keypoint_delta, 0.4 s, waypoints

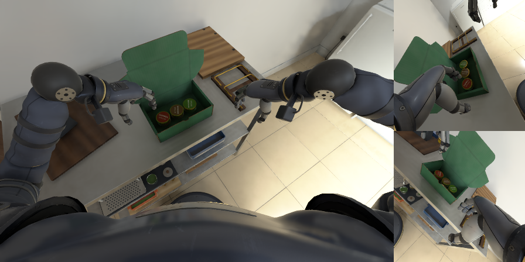R 164 420 289, 0 100 0, -72 0 70, 68, tips 15 5 124, 21 88 125, 4 88 125, -12 89 122, -28 91 109. L -175 421 284, 0 100 0, -70 0 -71, 72, tips 15 -3 125, 23 -90 126, 6 -90 126, -10 -40 66, -21 -40 59. Base. Head -1 62. Camera 589, 0 89 46, 100 0 0

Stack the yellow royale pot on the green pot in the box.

R502500499502500497497500504t500500500i500500500m500501500r500501500l500499500 L501499500503501503497501497t500500500i500500500m500500500r500500499l500500500 B507500526
